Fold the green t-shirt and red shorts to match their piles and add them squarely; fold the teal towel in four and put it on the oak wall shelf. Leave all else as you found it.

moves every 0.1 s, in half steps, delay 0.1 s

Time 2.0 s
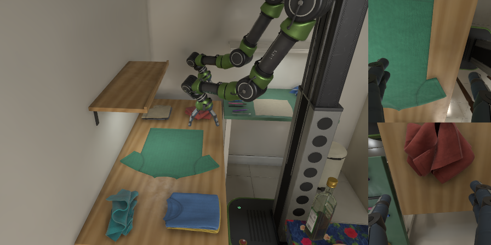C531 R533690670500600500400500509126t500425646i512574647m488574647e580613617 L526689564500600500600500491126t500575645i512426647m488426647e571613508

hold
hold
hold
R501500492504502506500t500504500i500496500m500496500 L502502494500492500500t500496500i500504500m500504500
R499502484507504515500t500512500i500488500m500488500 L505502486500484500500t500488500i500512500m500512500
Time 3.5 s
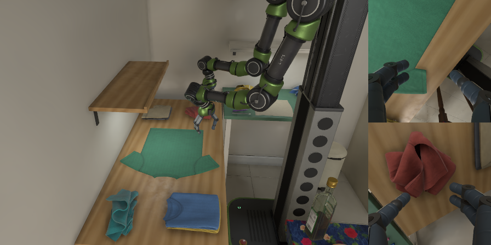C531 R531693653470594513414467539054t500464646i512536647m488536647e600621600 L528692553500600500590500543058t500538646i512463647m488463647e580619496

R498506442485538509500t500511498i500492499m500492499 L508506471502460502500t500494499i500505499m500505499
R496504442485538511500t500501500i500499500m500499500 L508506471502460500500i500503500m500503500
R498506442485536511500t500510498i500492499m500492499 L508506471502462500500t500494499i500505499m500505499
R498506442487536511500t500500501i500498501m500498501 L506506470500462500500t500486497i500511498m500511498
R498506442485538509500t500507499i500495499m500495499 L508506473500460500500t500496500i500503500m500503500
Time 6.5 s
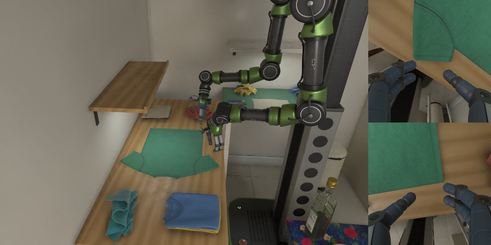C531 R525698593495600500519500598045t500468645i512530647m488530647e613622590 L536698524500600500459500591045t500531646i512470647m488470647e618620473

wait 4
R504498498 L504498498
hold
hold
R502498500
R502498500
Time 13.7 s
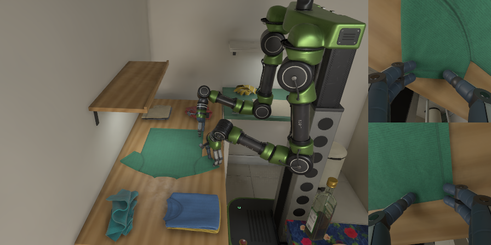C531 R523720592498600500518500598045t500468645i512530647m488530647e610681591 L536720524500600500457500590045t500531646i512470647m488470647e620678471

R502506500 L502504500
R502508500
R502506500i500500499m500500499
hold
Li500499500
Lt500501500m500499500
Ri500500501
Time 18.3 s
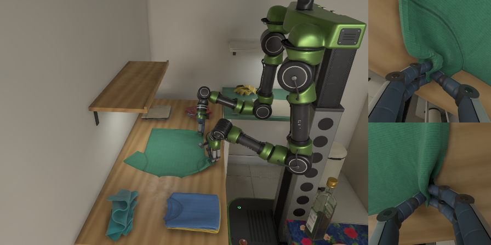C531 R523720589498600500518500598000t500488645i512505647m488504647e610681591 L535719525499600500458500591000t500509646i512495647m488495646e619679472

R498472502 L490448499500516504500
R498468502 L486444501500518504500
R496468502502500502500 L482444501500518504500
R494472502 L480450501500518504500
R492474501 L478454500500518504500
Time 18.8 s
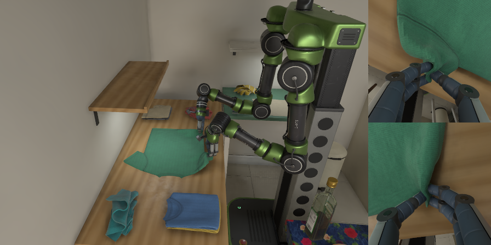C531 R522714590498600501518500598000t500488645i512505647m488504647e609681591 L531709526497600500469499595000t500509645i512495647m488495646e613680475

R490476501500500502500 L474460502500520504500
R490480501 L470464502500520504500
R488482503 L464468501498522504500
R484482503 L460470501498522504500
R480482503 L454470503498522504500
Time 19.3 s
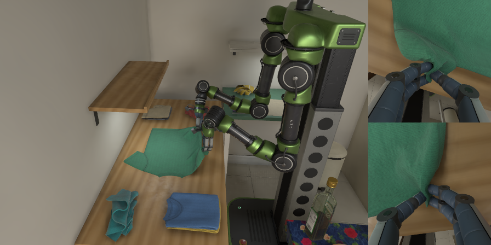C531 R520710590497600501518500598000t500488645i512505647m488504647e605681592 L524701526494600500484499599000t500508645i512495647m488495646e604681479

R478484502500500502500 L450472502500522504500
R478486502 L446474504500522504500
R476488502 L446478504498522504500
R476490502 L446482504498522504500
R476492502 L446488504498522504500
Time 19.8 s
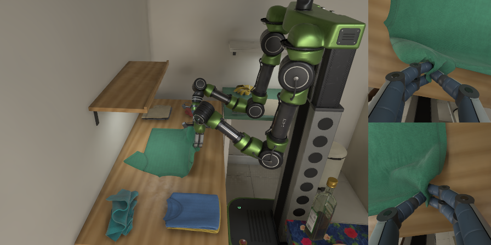C531 R514708591496600500518500598000t500488645i512505647m488504647e600680593 L513697527491600500499500600000t500508645i512495647m488495646e591680484

R476496502 L448494502500522504500
R478498502 L448500502498522504500
R476502502 L448504502498522504500
R476502502 L448510504498522504500
R474506504 L448516504498522504500
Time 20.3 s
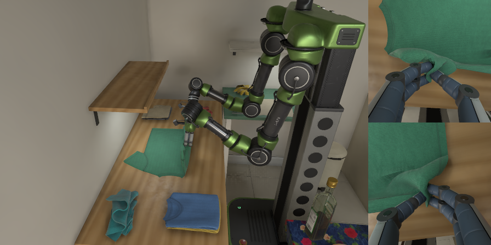C531 R509708591496600500518500598000t500488645i512505647m488504647e595679594 L502697528489599500515501599000t500508645i512495647m488495646e580678487

R474506504 L450520504498524504500
R474508504500498500500 L450522504498524502500
R476510502 L450524502498524502500
R476512502 L452526503498522502500
R478512502 L454528503498522504500
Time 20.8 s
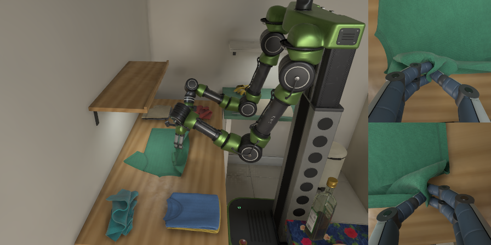C531 R503710592496600500517500598000t500488645i512505647m488504647e590678594 L491702529488599501531503595000t500508645i512495647m488496646e570675489

R478512502500498498500 L458530503498522502500
R480514501 L462532503498520500500
R480516501500496496500 L464534503498518496500
R484520501 L466538504498518494500
R484520501500496496500 L468542502498516494500
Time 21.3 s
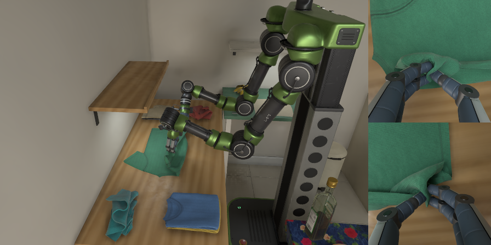C531 R499713593498600500516500599000t500488645i512505647m488504647e585677595 L482709530489599501544504589000t500508645i512495647m488496646e562672491

R486522501 L472544502498516494500
R488520501500496498500 L478540500498512496500
R492516501 L484530501498510496500
L492518499
hold
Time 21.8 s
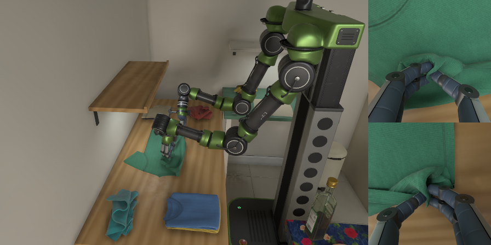C531 R496717593500600500514500599000t500488645i512505647m488504647e583676596 L477716530493600500552503585000t500508645i512495647m488496646e556668493

hold
R502500498
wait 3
R506492500498502498500 L506490498500496498500
R510486501494506496500 L514480499498490494500
R518478499492510493500 L520472497499484490500
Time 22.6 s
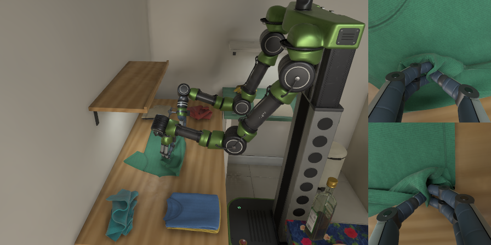C531 R497716593501600499515501599000t500488645i512505647m488504647e583676596 L478716530494600500551503586000t500508645i512495647m488496646e556669493

R522476500488514493500 L526468498499480488500
R526478498489516491500 L528472496499476486500
R528482498487516491500 L530478496499476486500
R530488498487516487500 L530488496497476482500
R530496500487516483500 L528496496498476478500
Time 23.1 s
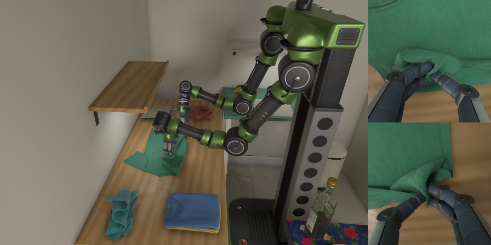C531 R501713593506599491524507597000t500489645i512504646m488503647e585677596 L483711529503600499538500592000t500508645i512495647m488496646e558670492

R532502500488516477500 L528504496496476474500
R532508500490516473500 L526510498496478472500
R528508500492514475500 L522514498496482476500
R522508500493510481500 L516514497495486482500
R514504499497506488500 L510510497497492490500
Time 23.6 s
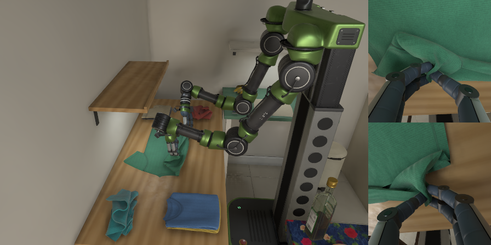C531 R507714592520596482536510593000t500489645i512504646m488503647e585677597 L488712529521598498523497597000t500508645i512495647m488496646e556669492

L506504498
hold
R502498500500500500500
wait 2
R506496498502498504500 L512488499500496502500
R510494497502496506500 L522478498500490506500
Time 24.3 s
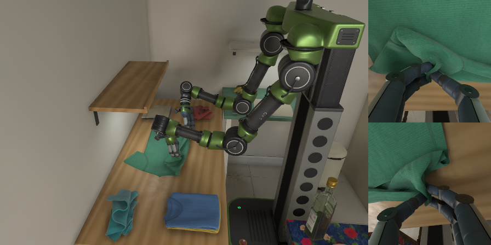C531 R508714592523595481538509592000t500489645i512504646m488503647e585677598 L489713529524597497521498598000t500508645i512495647m488496646e556669492

R518490495503494510500 L536466497499486510500
R522488496505492510500 L546460495499482514500
R524486496507492513500 L552460496499480514500
R525490494507492513500 L555464494499478514500
R523492494507492513500 L555470494499478514500
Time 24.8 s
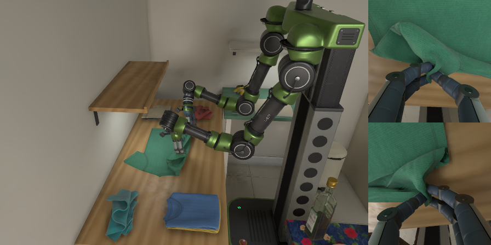C531 R512712592517597485533509594000t500489645i512504646m488503647e591678596 L497707528516599499510500600000t500508645i512495647m488496646e568675489

R522494496507490513500 L554476496499478514500
R520496495507492513500 L556484496497478512500
R522498496507492513500 L558492496497478510500
R522500496507494511500 L561500494499478510500
R522502496507494509500 L561504494499478508500
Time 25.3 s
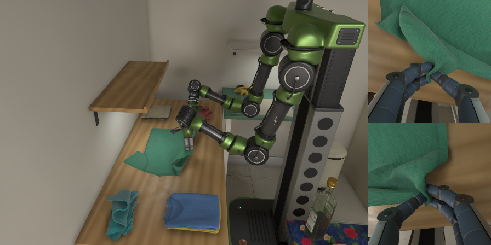C531 R516711591509599491527507596000t500489645i512504646m488503647e598680594 L508703527507600499494501600000t500508645i512495647m488496646e584679486

R520504495507494509500 L563510494500478506500
R520506495507494509500 L563512494500478506500
R520510495507494509500 L563516494500476506500
R518510495507494509500 L560518496500476506500
R518512495508494507500 L556520496500478504500
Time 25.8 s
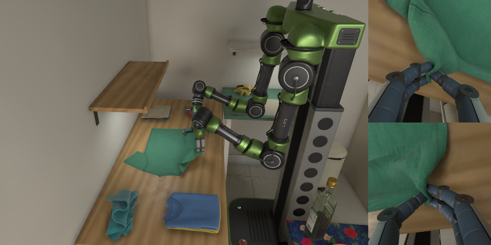C531 R520713590503600497522503597000t500489645i512504646m488503647e604681592 L521706526502600500476501597000t500508645i512495647m488496646e600681481

R516512497508494507500 L552524496500480504500
R514514497 L548530495500482502500
R512516497502498504500 L544536497500482502500
R512520497500498504500 L540544497500484500500
R512522497 L534548498500484500500
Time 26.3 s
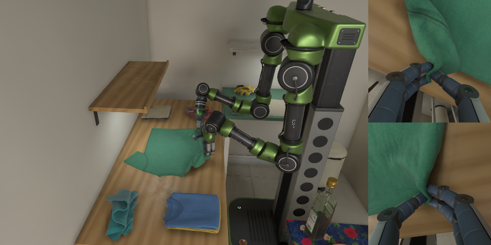C531 R522716590499600500519500598000t500489645i512504646m488503647e609681591 L530711526500600500464500593000t500508645i512496647m488496646e613680475

R508518499500498502500 L528544498500488500500
R506514498 L520536497500490502500
L514522499
L506510498
hold
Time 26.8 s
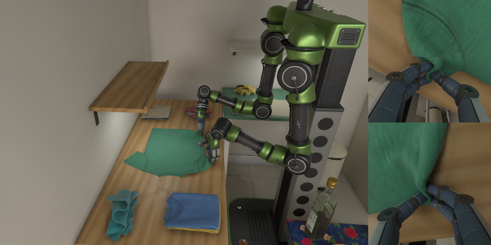C531 R523719589498600500519501598000t500489645i512504646m488503647e611681591 L535719525500600500457500590000t500508645i512496647m488496646e619679472

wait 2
Rt500520489i500486492m500484491 Lt500480488i500516491m500514492
R504500502t500504496i500502498m500502497 Lt500497496i500499497m500498498
R504500504t500485500i500518500m500517499 L502498498t500518500i500480500m500481501
Rt500478501i500525501m500523500 Lt500524501i500473500m500474501
R502500504t500475502i500527501m500526501 L504498496t500527502i500473501m500475501
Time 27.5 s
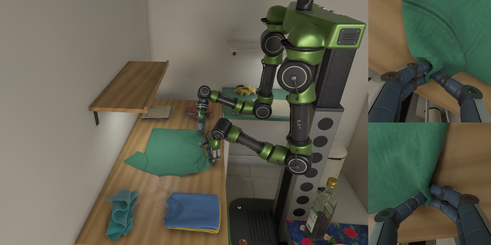C531 R524719590498600499519501598029t500474645i512521646m488519646e611681591 L535719525500600500457500590031t500525645i512477647m488478647e619679472

R502500504t500487501i500516501m500519501 Lt500514500i500485500m500485500
R504498504t500496500i500507500m500510500 L504500496t500505500i500495500
R504498504 Lm500498500
R504498504t500501500m500501500 Lt500499500
R504500504 L502498498
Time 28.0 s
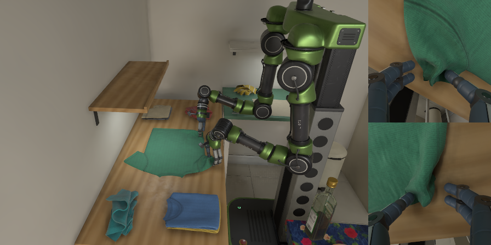C531 R524719591498600499519501598049t500466645i512532647m488532646e611681591 L535719525500600500457500590049t500534645i512468647m488468647e619679472

R504502504 L502500496
R504502504
R502502504
R502502504 L502500498
R502502504 L502500496
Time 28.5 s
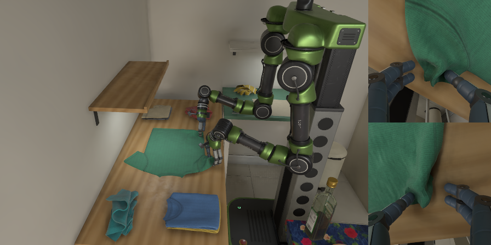C531 R524720592498600499519501598048t500467645i512532647m488532646e611681591 L535719524500600500457500590049t500533645i512468647m488468647e620678472

R504502504
hold
L502500498
R502500500
hold
L502500500
hold
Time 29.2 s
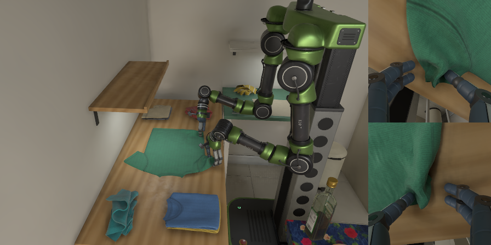C531 R524720592498600499519501598048t500467645i512532647m488532646e611681591 L535720524500600500457500590049t500533645i512468647m488468647e620678472

hold
R502480500500504500500t500502500i500498500m500499500 L502482498500498500500t500498500i500502500m500502500
R502462500502510500500t500510498i500492499m500493499 L502464498500496498500t500490498i500508499m500508499
R502446500502518498500t500503500i500498500m500498500 L502450496500494500500t500496500i500503500m500503500
R502446500502524498500t500511497i500491498m500491498 L502450494500492500500t500488497i500510498m500510498
R502454500500530498500t500497501i500501500m500500501 L505458492500490500500t500503501i500498500m500499500
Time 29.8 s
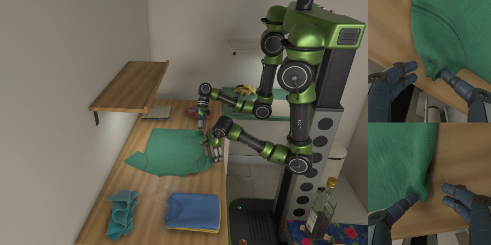C531 R524713593499600501528500596034t500475644i512526646m488526645e611681591 L535712523500600500454500589032t500524644i512475646m488475646e619679472

R504464500500536498500t500497501 L505466492502488500500
R504474500500538500500m500503501 L505474492500488500500
R506478500500540500500 L505478492500488500500
R504480500500540500500 L502480494500488500500
R504482500500540500500 L504482494500488500500
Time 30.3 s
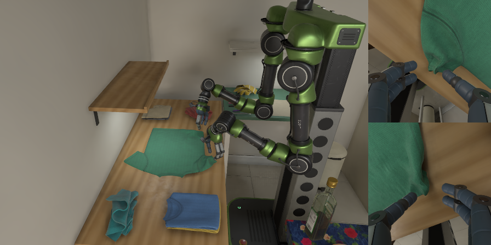C531 R525708593500600501551499586041t500470645i512528646m488529647e613681590 L536708522500600500447500585042t500530645i512471646m488472646e620679472

R506482500500540500500 L505484492500488500500
R506484500500540502500 L505484490500490500500
R508486501500540502500 L505486490500490500500
R508488501500540500500 L507488490500488500500
R508490501500540500500 L507490492500488500500
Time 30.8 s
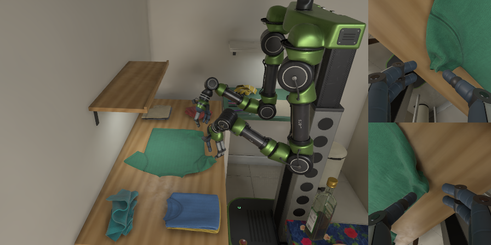C531 R526705593500600500575500566041t500470645i512528646m488529646e617681589 L537705520500600500440500580042t500530645i512471646m488472646e620678472

R508490501500540500500 L507490492500488500500
R508492501500540500500 L507492490500488500500
R510494501500540500500 L509494491500488500500
R510494501500540500500 L509496491500488500500
R510496501502538502500 L509496491500490500500
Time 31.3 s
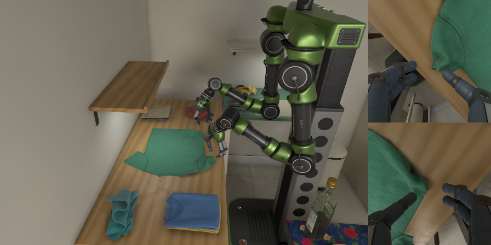C531 R527703593500600500591500542041t500470645i512528646m488529646e622680589 L538703518500600501433500574042t500530645i512471646m488472646e622678471

R508496501502532500500 L507496490500490500500
R508498501500526500500
L504498496
L502500498
hold
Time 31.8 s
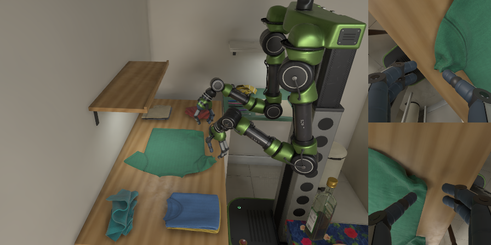C531 R528703593500600500596500529041t500470645i512528646m488529646e624680589 L538703517501600501431500572042t500530645i512471646m488472646e624677470

hold
R498500496500494500500t500504500i500497500m500496500 L498500504t500496500i500503500m500503500
R495500492500486500500t500512500i500489500m500488500 L493500510t500488500i500511500m500511500
R491500485500476500500i500489500 L489500515t500488500
R489502481500468500500t500511500i500489500m500489500 L484500521t500489500i500511500m500511500
R490502477500464502500t500506498i500496499m500496499 L482502523t500495500i500504500m500504500
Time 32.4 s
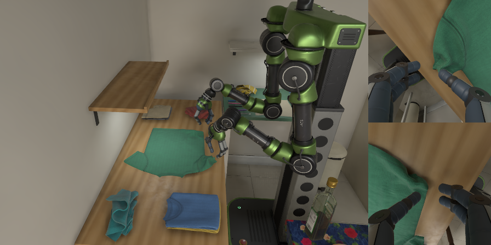C531 R527703592501600500593499536022t500480645i512520646m488519647e622680589 L537703519501600501431500572023t500520645i512480646m488480646e621678471

R488504477500464502500t500503500i500498500m500497500 L482504523t500497500i500504500m500504500
R490504477500464500500t500504499i500497499m500496499 L482506523498500502500t500497499i500502500m500501500
R487506479500464500500t500512496i500491497m500490497 L482506523t500491496i500506498m500506498
R489508479500462500500t500501500i500499500m500499500 L482508523t500498499i500501500m500501500
R489510479500462500500t500507497i500495498m500494498 L484510523t500494498i500505499m500505499
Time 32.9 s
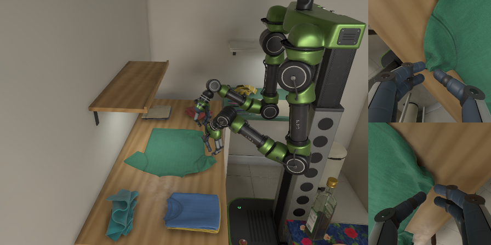C531 R525704587500600501581500559003t500491643i512512645m488510645e618681590 L533704523500600500430500572008t500511643i512486646m488486645e616679472

R489510479500464500500t500493503i500503502m500504502 L484510523t500502502i500499501m500499501
R489512481500464500500 L486512523t500497499i500504499m500504499
R491514481498464500500 L484512523t500505502i500498501m500498501
R491516481498464500500i500501501 L486516521500502500500
R491516481498464502500 L486518521
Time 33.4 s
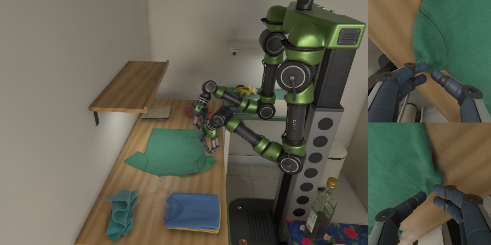C531 R522707583500600500560500580011t500485646i512514646m488513647e613681590 L529707529500600499431500572009t500513645i512487646m488487646e611680474

R491520481500464502500 L486522521
R491534483500466502500 L486534521
R491546483500472500500 L486546521
R493550487500478500500 L489550519
R497544490500484500500 L493544514
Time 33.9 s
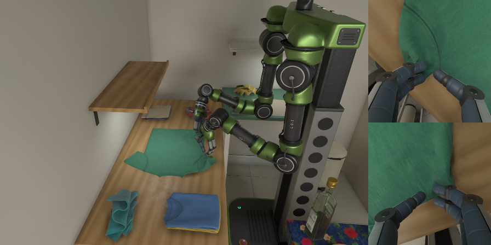C531 R520714580500600500542500591012t500485646i512514647m488514647e610681591 L526714533500600499431501573012t500515645i512486646m488486646e609680476

R498528494 L497528508
hold
R502504498
hold
R502500500
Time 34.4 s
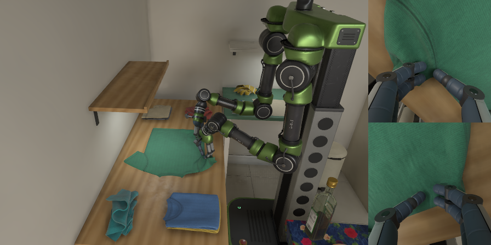C531 R519719579500600500537500593012t500485646i512514647m488514647e610681591 L526719534500600500431500573012t500515645i512486646m488486646e609680476

hold
L500500500
R502502500 L502502500
L502504500
R502504500 L502504498
R502504500
R502504500
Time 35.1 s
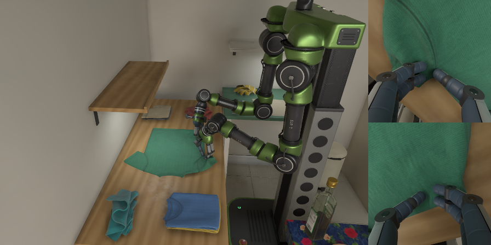C531 R519719579500600500537500593012t500485646i512514647m488514647e611681591 L526719534500600500431500573012t500515645i512486646m488486646e609680475

R502504500 L502502500
R500504500
R500504498 L502502500
R502504498
R502504498
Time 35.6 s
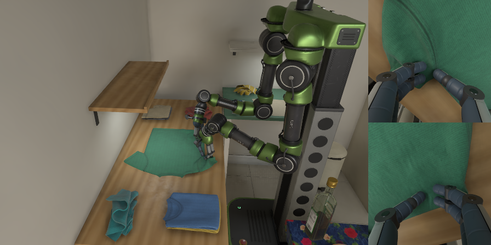C531 R519720579499600500537500593012t500485646i512514647m488514647e611681591 L526720534500600500431500573012t500515645i512486646m488486646e609680475

L500500500
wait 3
Rt500495500i500504500m500505500 Lt500505500i500496500m500495500
R504502502t500485500i500514500m500515500 L504500498t500513500i500487500m500487500
R504502504t500474499i500526499m500527499 L506502496t500521500i500479500m500479500
R505502508t500464498i500535498m500536498 L508502495t500525500i500475500m500475500
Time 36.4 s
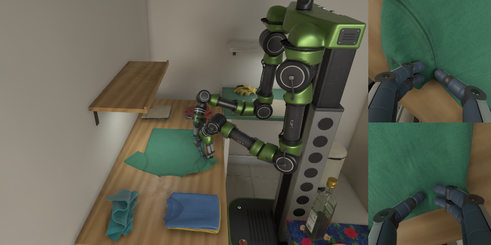C531 R519720579499600500537500593024t500478645i512519646m488520646e611681591 L526720534500600500431500572026t500522645i512479646m488479646e609680475

R505502508t500458495i500543495m500543495 L509500493t500528500i500472500m500472500
R505502508t500458493i500546492m500546492 L507500492t500531499i500472500m500471500
R505502508t500478498i500540491m500539491 L507502492t500527497i500475498m500475498
R505502508t500498503i500529492m500518497 L506502494t500511499i500481498m500481498
R505502508t500509505i500514496m500493505 L508502495t500499500i500489498m500492498
